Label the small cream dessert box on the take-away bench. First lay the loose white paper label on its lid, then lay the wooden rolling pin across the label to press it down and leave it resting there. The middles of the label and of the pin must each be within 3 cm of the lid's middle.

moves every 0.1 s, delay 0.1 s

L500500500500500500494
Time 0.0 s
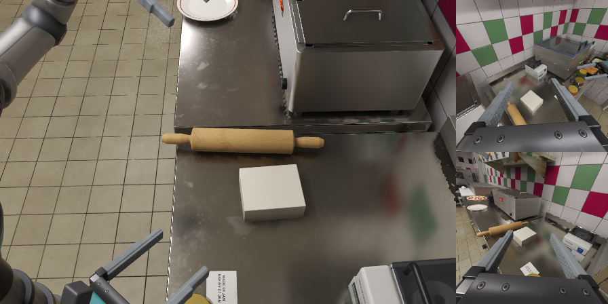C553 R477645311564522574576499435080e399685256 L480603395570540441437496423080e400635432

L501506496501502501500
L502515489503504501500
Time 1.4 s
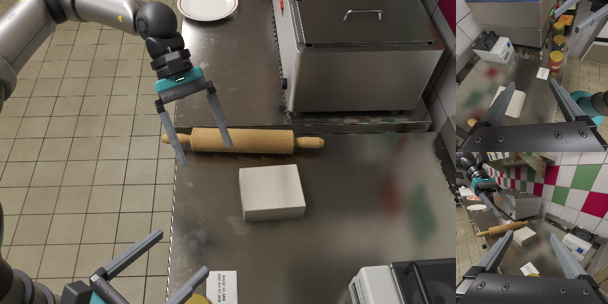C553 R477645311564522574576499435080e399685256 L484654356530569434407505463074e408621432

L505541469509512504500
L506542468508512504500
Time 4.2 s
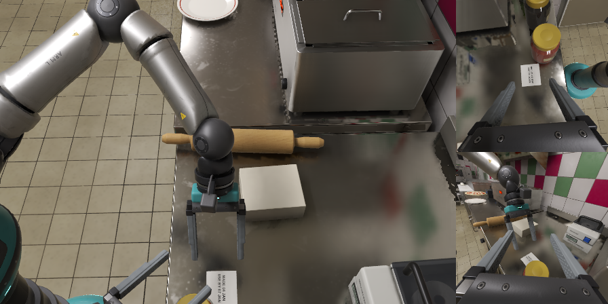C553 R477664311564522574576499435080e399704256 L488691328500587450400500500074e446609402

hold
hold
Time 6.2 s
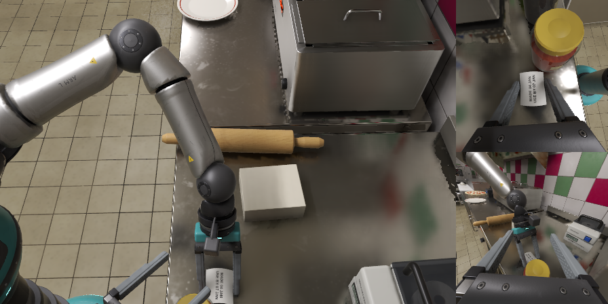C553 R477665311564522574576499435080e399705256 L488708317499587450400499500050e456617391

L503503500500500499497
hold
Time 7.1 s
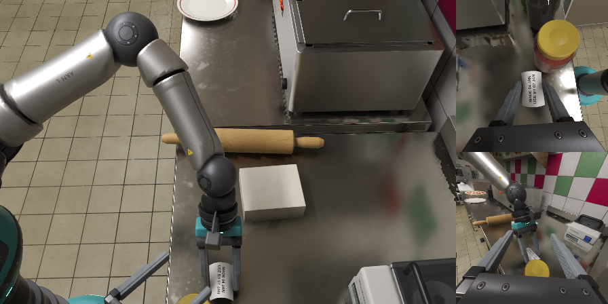C553 R477665311564522574576499435080e399705256 L489702318501587450400500498045e453613393

L508481513500488500500
L507485512500488500500
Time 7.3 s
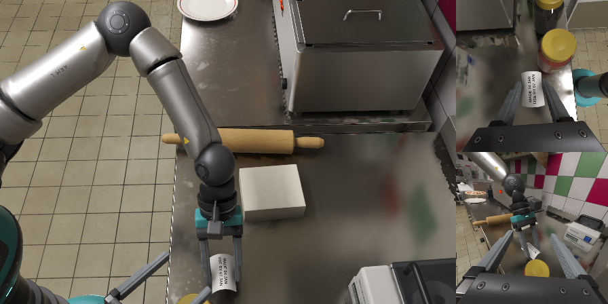C553 R477665311564522574576499435080e399705256 L491697320504587450400500491045e451609394

L506489510500490499500
L505493507500493499500
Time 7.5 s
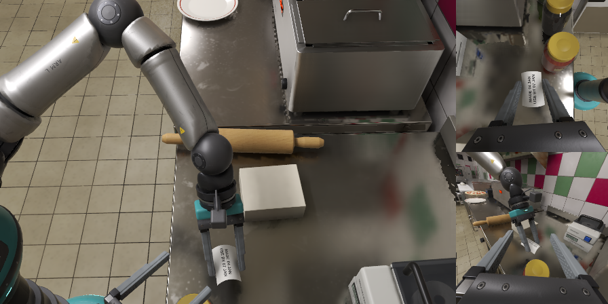C553 R477665311564522574576499435080e399705256 L492693323509587451402500482045e448606396

L503496505500495500500
L502498502
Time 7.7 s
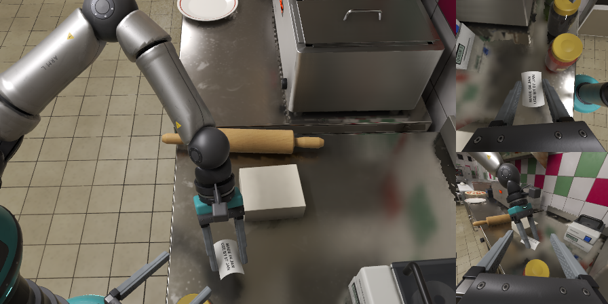C553 R477665311564522574576499435080e399705256 L494691324513586451403501476045e447604396

hold
L500500500
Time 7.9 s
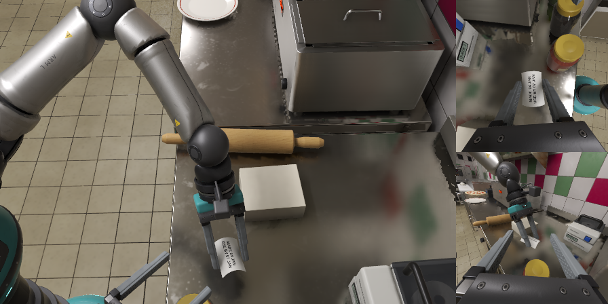C553 R477665311564522574576499435080e399705256 L494691325514586452403501474045e446603396

hold
hold
L503499504500496500500
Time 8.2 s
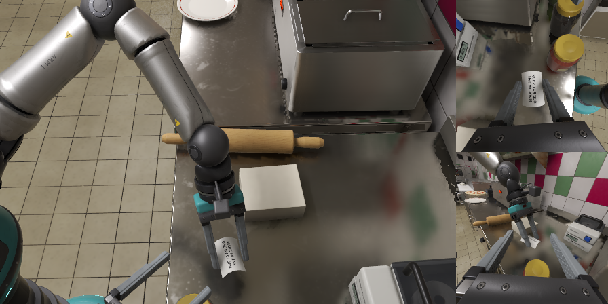C553 R477665311564522574576499435080e399705256 L494691325514586452403501474045e446603396

L505499509499492500500
L508498514499488500500e493495505
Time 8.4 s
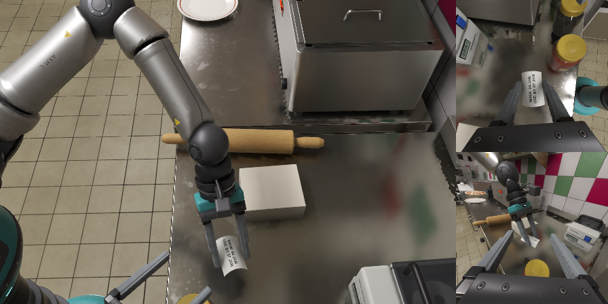C553 R477665311564522574576499435080e399705256 L495691326516586452405501470045e446603396

L510498518500484500500e492494505
L511498519500483499500e492492503
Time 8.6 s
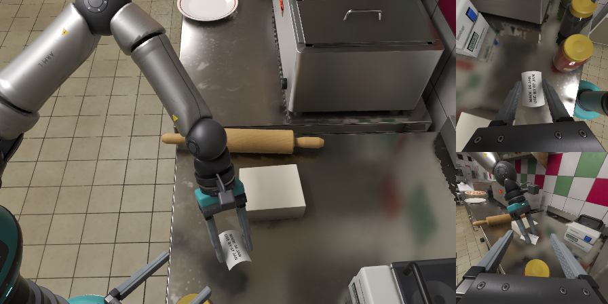C553 R477665311564522574576499435080e399705256 L497690330521586453408500460045e445602397

L512498519499482499500e493490500
L512498520500482500500e494489497
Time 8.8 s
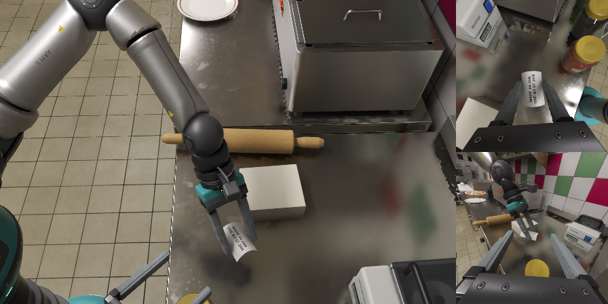C553 R477665311564522574576499435080e399705256 L500690334527586456414501448045e443600398

L512498520500482500500e495488494
L511498520499482499500e495487492
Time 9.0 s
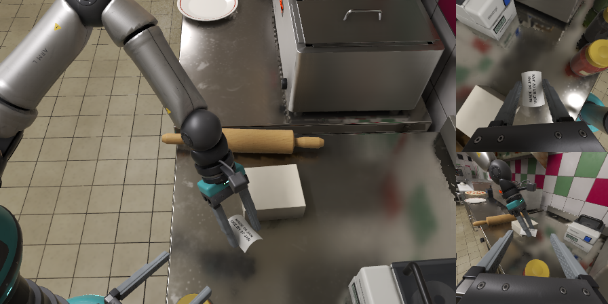C553 R477665311564522574576499435080e399705256 L502689338533586461422501437045e442598398

L511498521500482499500e496486489
L511498521500481500500e497486486
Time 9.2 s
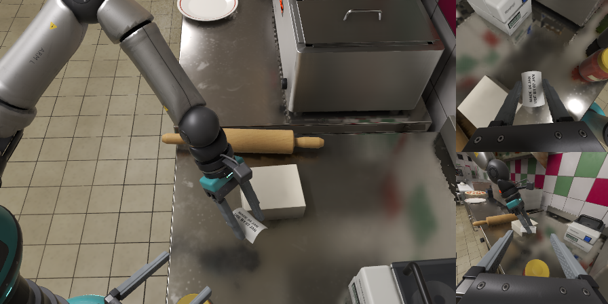C553 R477665311564522574576499435080e399705256 L505689343539585465432501427045e440595397

L511498521499481500500e498490489
L511497521499482500500e498495496
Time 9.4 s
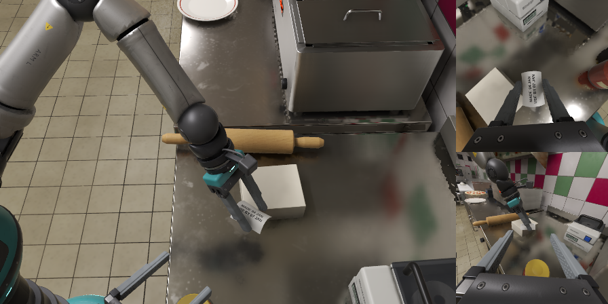C553 R477665311564522574576499435080e399705256 L507689347543585471443501418045e440592394

L511497521500482499500e499498499
L512498522500481499500e500499499
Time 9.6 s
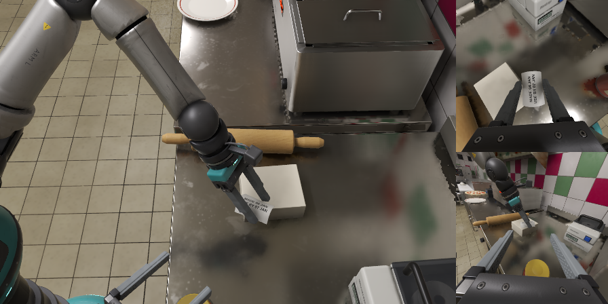C553 R477665311564522574576499435080e399705256 L510688352547585476454501411045e439591393

L511498521499481499500e500500499
L510498521499481500500e500502502
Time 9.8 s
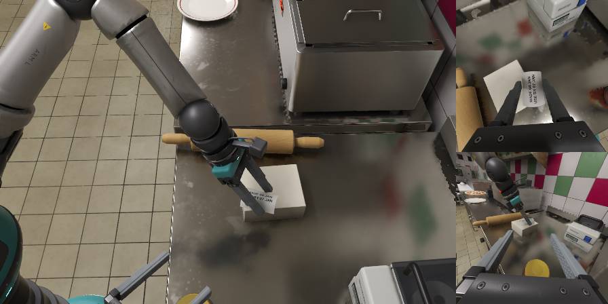C553 R477665311564522574576499435080e399705256 L513688357550585483467501405045e439591393

L510498521499482500500e501505505
L510501520500483500500e504509507
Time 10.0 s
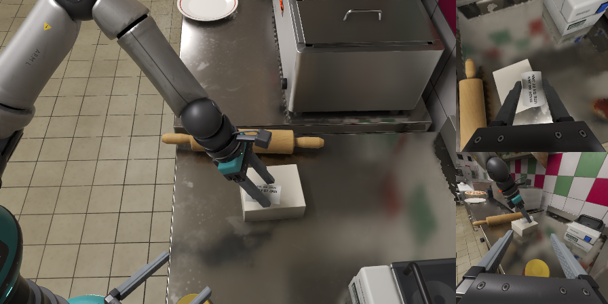C553 R477665311564522574576499435080e399705256 L515687361552585490481500402045e439592394

L509506519500484499500e506512507
L508510515500486499500e507514508
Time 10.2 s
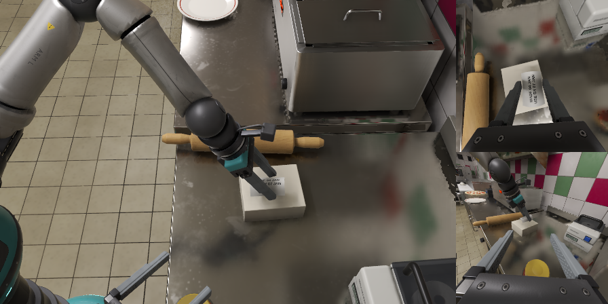C553 R477665311564522574576499435080e399705256 L517688366553585497494500400045e440593395

L505513510499490500500e507516508
L503514506499495500500e506515507
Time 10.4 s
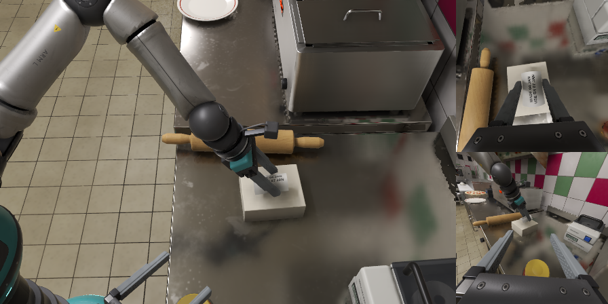C553 R477665311564522574576499435080e399705256 L518690369553584502503500400045e441597397

L501512503e505512505
L500507500e503507503
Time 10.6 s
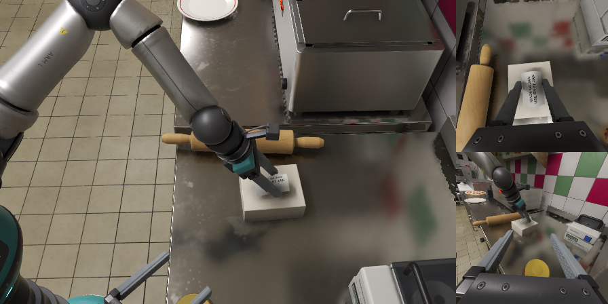C553 R477665311564522574576499435080e399705256 L519693370553585503506500400045e443600398

Le501503501
hold
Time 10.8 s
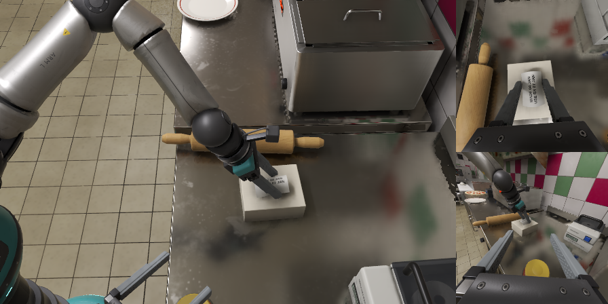C553 R477665311564522574576499435080e399705256 L519695370553584503506500400045e443602399

hold
hold
L500500500500500500531
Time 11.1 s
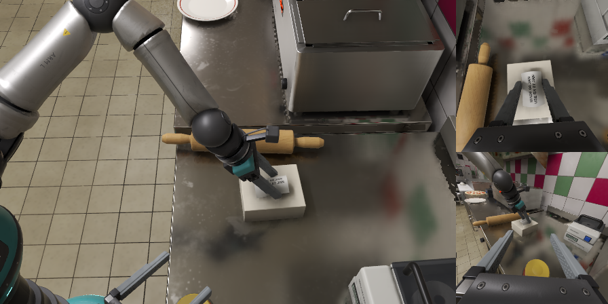C553 R477665311564522574576499435080e400705256 L519695370553584503506500400045e443602399

hold
hold
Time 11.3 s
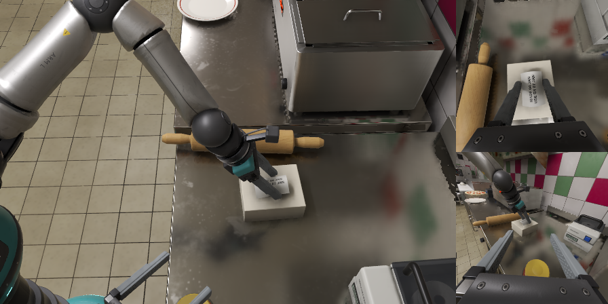C553 R477665311564522574576499435080e400705256 L519695370553584503506500400052e443602399

hold
hold
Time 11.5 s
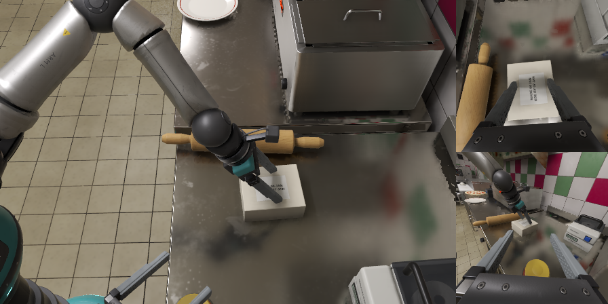C553 R477665311564522574576499435080e400705256 L519695370553584503506500400070e443602399

hold
L500494501e497499503
